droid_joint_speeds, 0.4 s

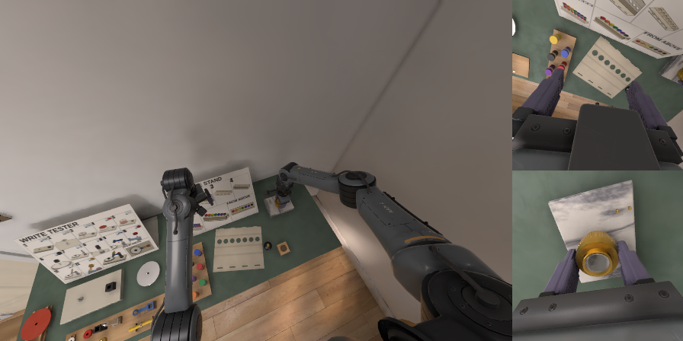R joints 51 38 -86 52 -55 -11 -156, 494 -375 886, 0 0 -100, 97 -25 1, 55. L joints 34 -13 -21 76 4 -112 21, 561 14 1157, 0 0 -100, 0 -100 0, 94. Torso joints 670. Base. Camera 221 -39 1793, 48 -31 -82, -54 -84 0

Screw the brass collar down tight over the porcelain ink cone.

[-0.25, -0.04, 0.61, -0.09, -0.14, -0.33, 1.86, 0.51, 0.00, 0.00, 0.00, 0.00, 0.00, 0.00, 0.00, 0.00, 0.000, 0.000, 0.000, 0.000]
